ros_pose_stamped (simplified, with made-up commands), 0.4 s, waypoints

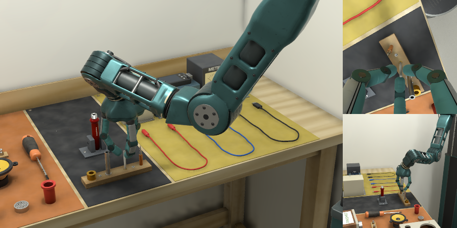R 500 69 68, 0 0 -100, -24 97 0, 13, tips 0 -15 152, 13 7 153, -13 8 153. Base. Camera -419 827 749, 63 -63 -44, -71 -70 -2
pose: {position: {x: 0.5002, y: 0.0691, z: 0.0681}, orientation: {x: -0.123, y: 0.992, z: 0.000, w: 0.000}}
gripper: {position: 0.0133}
thumb: {thumb_x: 0.0000, thumb_y: -0.0150, thumb_z: 0.1524}
index: {index_x: 0.0129, index_y: 0.0074, index_z: 0.1528}
middle: {middle_x: -0.0130, middle_y: 0.0075, middle_z: 0.1528}
base: {forward: 0.0000, left: 0.0000, turn_left: 0.000}

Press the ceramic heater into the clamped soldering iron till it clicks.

pose: {position: {x: 0.5002, y: 0.0691, z: 0.0638}, orientation: {x: -0.123, y: 0.992, z: 0.001, w: 0.002}}
gripper: {position: 0.0005}
thumb: {thumb_x: 0.0000, thumb_y: -0.0077, thumb_z: 0.1523}
index: {index_x: 0.0052, index_y: 0.0029, index_z: 0.1519}
middle: {middle_x: -0.0053, middle_y: 0.0029, middle_z: 0.1519}
base: {forward: -0.0001, left: 0.0000, turn_left: 0.000}
